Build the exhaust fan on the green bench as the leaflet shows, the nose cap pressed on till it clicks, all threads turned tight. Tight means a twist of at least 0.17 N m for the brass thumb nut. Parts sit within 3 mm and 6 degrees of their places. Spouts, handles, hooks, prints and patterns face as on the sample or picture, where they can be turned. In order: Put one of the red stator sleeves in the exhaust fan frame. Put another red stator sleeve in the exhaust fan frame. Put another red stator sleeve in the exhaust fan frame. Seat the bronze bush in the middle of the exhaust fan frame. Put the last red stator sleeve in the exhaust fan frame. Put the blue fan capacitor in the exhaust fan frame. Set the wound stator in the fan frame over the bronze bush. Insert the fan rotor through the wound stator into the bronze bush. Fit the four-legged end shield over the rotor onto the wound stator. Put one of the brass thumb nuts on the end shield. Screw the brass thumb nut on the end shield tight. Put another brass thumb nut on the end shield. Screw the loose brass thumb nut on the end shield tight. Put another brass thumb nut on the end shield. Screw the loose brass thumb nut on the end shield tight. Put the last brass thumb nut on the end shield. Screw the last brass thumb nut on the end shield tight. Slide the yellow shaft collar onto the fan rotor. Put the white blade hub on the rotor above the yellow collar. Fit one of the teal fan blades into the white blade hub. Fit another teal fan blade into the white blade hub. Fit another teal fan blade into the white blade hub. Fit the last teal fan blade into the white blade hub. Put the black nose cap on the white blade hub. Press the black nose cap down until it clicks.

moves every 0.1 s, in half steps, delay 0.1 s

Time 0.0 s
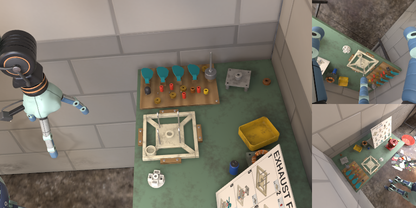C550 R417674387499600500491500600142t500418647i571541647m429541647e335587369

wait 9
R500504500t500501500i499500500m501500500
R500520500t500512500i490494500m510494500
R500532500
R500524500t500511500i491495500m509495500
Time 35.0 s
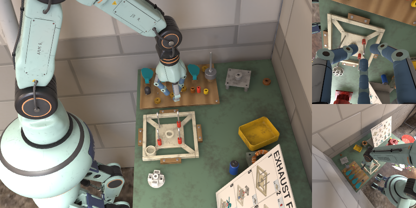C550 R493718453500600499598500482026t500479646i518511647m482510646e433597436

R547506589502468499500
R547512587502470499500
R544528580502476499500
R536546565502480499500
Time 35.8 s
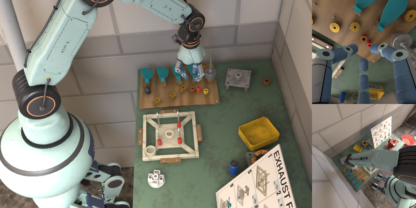C550 R507735480500600500599500512026t500479646i518511647m482510646e452613451

R499524498
R500508500
hold
hold
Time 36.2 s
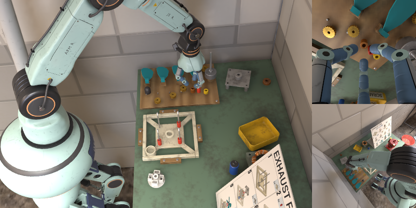C550 R507740480500600500599500511026t500479646i518511647m482510646e453615451

R500518500500504500500
R500536500500508500500
R502540499500506500500
R500534500
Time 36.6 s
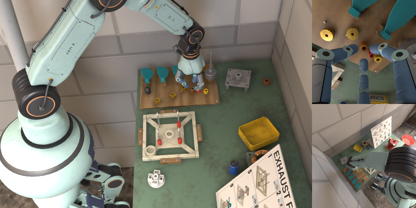C550 R507745480500600500600500508026t500479646i518511647m482510646e456618453

R500520500
hold
hold
hold
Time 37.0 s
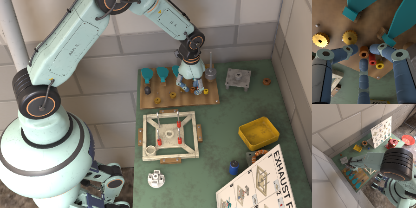C550 R507749480500600500600500507026t500479646i518511647m482510646e457619453

hold
Rt500504500i495497499m504498500
hold
Rt500504501i495497500
Rt500504500i496497500m504498500
Rt500505500i496498500m504498500
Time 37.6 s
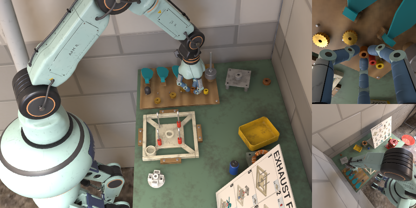C550 R507749480500600500600500507017t500483647i513508647m485508646e457619453

Rt500503500i498498500
Rt500503498i495497497m504498498
Rt500508495i489493493m510494494
Rt500513493i483490489m515491490
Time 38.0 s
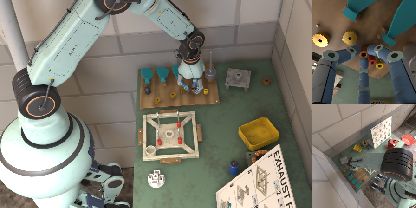C550 R507748480500600500600500507014t500485647i512507647m487508647e457619453

hold
hold
hold
R500476500
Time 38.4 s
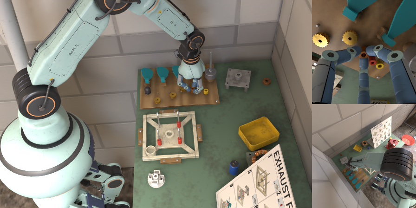C550 R507749480500600500600500507012t500486646i511506646m487507646e457619453

R500450500
R498424501
R497406497
R495400487498504501500
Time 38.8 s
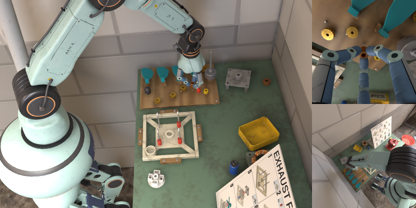C550 R507736480500600500600500508012t500486646i511506646m487507646e450611450

R487410471498510501500
R473438442501518502500
R460470415501526502500
R455488401500532500500
